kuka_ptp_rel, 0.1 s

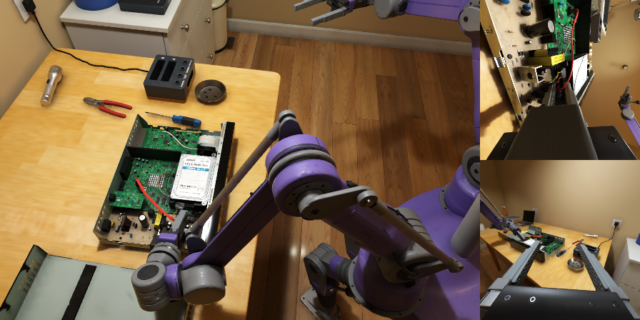R joints 16 30 106 88 96 84, 554 -101 296, 16 98 -7, 98 -17 -7, 80. L joints 63 38 143 67 102 -12, 313 486 60, 64 -59 -50, 37 -34 87, 18. Torso joints 241. Camera -110 615 897, 47 -34 -81, -58 -81 1

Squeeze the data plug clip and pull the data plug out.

; hold
